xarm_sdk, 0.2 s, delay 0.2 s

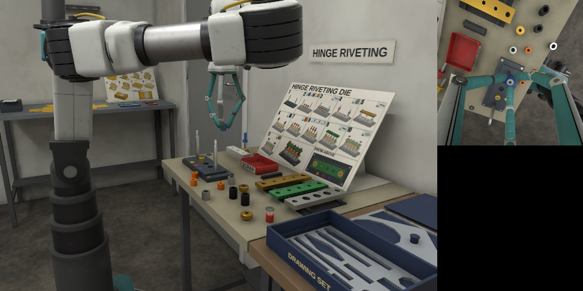R 414 -125 169, 0 0 -100, -100 8 0, 13, tips 0 -13 199, 11 7 199, -11 6 199. Base. Camera 28 -931 356, 40 88 -27, 91 -42 0
arm.set_servo_cartesian([413.7, -124.9, 169.5, -179.8, 0.3, -94.4])
arm.set_gripper_position(63)
arm.move_thumb(0.0, -12.6, 199.0)
arm.move_index(11.2, 6.5, 199.0)
arm.move_middle(-11.4, 6.4, 198.7)
base.move(0.0, 0.0, 0.0)

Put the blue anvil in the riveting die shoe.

arm.set_servo_cartesian([401.9, -57.8, 162.0, -179.9, 0.3, -95.9])
arm.set_gripper_position(3)
arm.move_thumb(0.0, -3.4, 196.1)
arm.move_index(-1.3, -1.2, 193.7)
arm.move_middle(0.8, -0.2, 193.5)
base.move(0.0, 0.1, 0.0)
